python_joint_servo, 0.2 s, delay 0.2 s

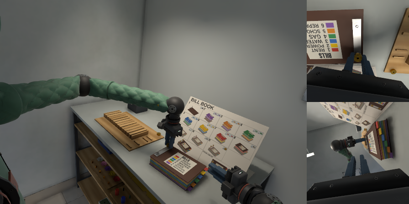R joints 73 66 -89 110 -2 34 -16, 731 -202 137, 20 98 -7, 0 -7 -100, 14. L joints 84 33 -87 99 -95 90 -126, 792 63 72, 0 0 -100, 20 98 0, 22. Torso joints 567. Base. Camera 139 -436 605, 67 65 -36, 72 -68 10
right.servo_j([1.279, 1.158, -1.560, 1.926, -0.031, 0.591, -0.272])
right.gripper.move(0.014)
left.servo_j([1.468, 0.575, -1.524, 1.722, -1.666, 1.565, -2.197])
left.gripper.move(0.022)
torso.move(0.567)
base.move(0.000, 0.000, 0.000)

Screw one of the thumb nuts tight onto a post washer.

right.servo_j([1.274, 1.157, -1.559, 1.924, -0.030, 0.592, -0.277])
left.servo_j([1.474, 0.574, -1.539, 1.721, -1.661, 1.555, -2.591])
left.gripper.move(0.034)
torso.move(0.570)
